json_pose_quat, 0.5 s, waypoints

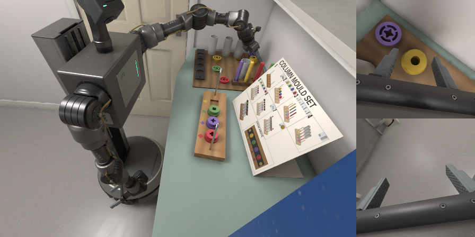R 16 -327 367, -71 -60 -37, -47 79 -39, 110. L 762 578 932, 55 34 -77, 52 -85 0, 65. Base. Camera 447 -599 1487, -11 66 -74, 98 18 2
{"right": {"position": [0.016, -0.327, 0.367], "rotation": [0.476, 0.112, -0.819, 0.301], "gripper": 0.110}, "left": {"position": [0.762, 0.578, 0.932], "rotation": [0.094, -0.905, -0.253, -0.330], "gripper": 0.065}, "base": [0.000, 0.000, 0.000]}

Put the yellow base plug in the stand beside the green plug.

{"left": {"position": [0.766, 0.575, 0.905], "rotation": [0.083, -0.912, -0.230, -0.329]}}
